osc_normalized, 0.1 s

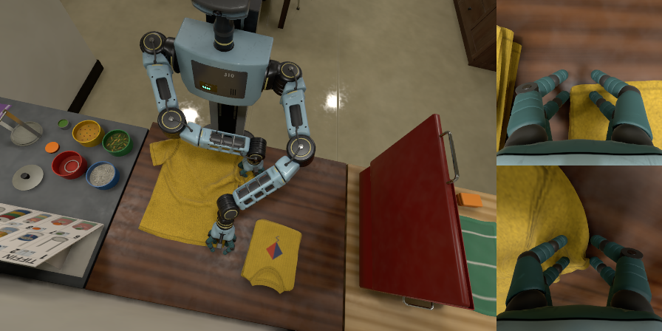R 319 186 798, 0 0 -100, -39 92 0, 32, tips 19 -24 131, 19 24 131, -19 24 131, -19 -24 131. L 657 128 807, 53 -1 -85, -1 -100 0, 31, tips 19 24 131, 19 -23 131, -19 -24 131, -19 24 131. Base. Camera 711 149 1783, -39 2 -92, -19 98 10

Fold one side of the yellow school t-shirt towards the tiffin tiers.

[0.001, 0.000, -0.006, 0.000, 0.000, 0.000, 0.43, 0.000, 0.000, 0.000, 0.000, 0.000, 0.000, 0.000, 0.000, 0.000, 0.000, 0.000, 0.000, 0.004, -0.004, -0.004, 0.000, 0.000, 0.000, 0.43, 0.000, 0.000, 0.000, 0.000, 0.000, 0.000, 0.000, 0.000, 0.000, 0.000, 0.000, 0.000, 0.000, 0.000, 0.000]
